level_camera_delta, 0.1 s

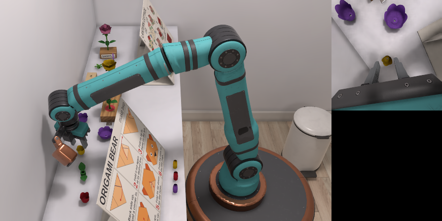R -322 989 904, 6 98 17, 94 0 -33, 39. Base. Camera 1048, 0 67 74, 100 0 0

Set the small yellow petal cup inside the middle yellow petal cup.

R500523501500500500500 B500500500
